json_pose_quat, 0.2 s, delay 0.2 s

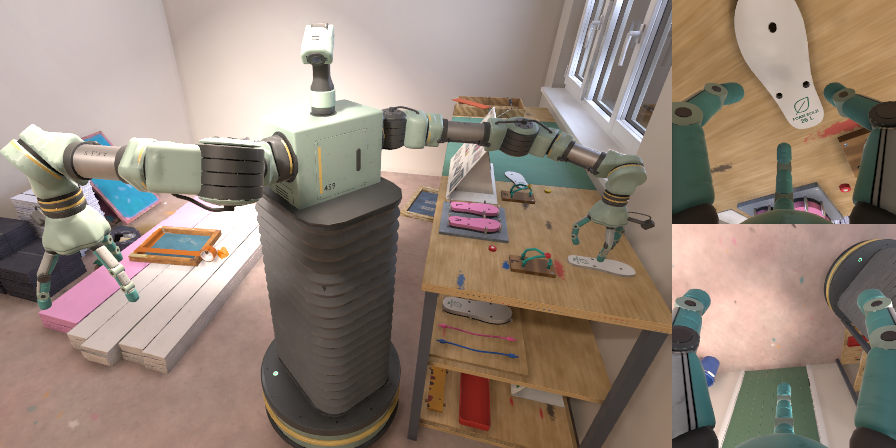R 164 -587 278, 0 0 -100, 0 100 0, 142, tips 0 -82 147, 71 41 147, -71 41 147. L 534 600 53, 0 0 -100, 62 -79 0, 86, tips 0 51 147, 44 -26 147, -44 -25 147. Base. Camera 849 -545 709, -70 49 -52, 58 81 -3
{"right": {"position": [0.164, -0.587, 0.278], "rotation": [0.001, 0.000, -1.000, 0.000], "gripper": 0.142, "thumb": [0.000, -0.082, 0.147], "index": [0.071, 0.041, 0.147], "middle": [-0.071, 0.041, 0.147]}, "left": {"position": [0.534, 0.600, 0.053], "rotation": [0.002, 0.945, 0.327, -0.001], "gripper": 0.086, "thumb": [0.000, 0.051, 0.147], "index": [0.044, -0.026, 0.147], "middle": [-0.044, -0.025, 0.147]}, "base": [0.000, 0.000, 0.000]}

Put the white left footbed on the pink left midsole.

{"left": {"position": [0.534, 0.598, 0.011], "rotation": [0.001, 0.946, 0.323, 0.002], "gripper": 0.084, "thumb": [0.000, 0.049, 0.147], "index": [0.043, -0.025, 0.147], "middle": [-0.042, -0.024, 0.147]}}
